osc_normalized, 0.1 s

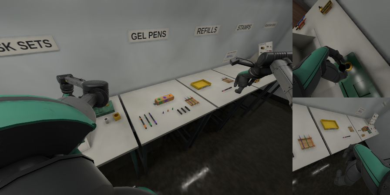R 728 -92 267, 0 -1 -100, 100 9 -1, 26, tips 16 19 107, 16 76 108, 6 43 75, -10 40 66, -22 39 60. L 209 763 96, 30 -15 -94, 83 -44 34, 27, tips 15 -25 125, 24 -68 125, 6 -68 125, -10 -40 66, -21 -39 60. Base. Head 35 38. Camera 83 50 581, 63 45 -63, 57 -82 -2

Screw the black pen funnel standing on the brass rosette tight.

[0.000, 0.000, 0.000, 0.000, 0.000, 0.000, 0.44, 0.000, 0.000, 0.000, 0.000, 0.000, 0.000, 0.000, 0.000, 0.000, 0.000, 0.000, 0.000, 0.000, 0.000, 0.000, -0.002, -0.002, 0.002, 0.001, 0.000, 0.108, 0.53, -0.001, 0.012, -0.003, 0.000, 0.012, 0.000, 0.000, 0.014, 0.000, 0.000, 0.000, 0.000, 0.000, 0.000, 0.000, 0.000, 0.000, 0.000, 0.000, 0.000]
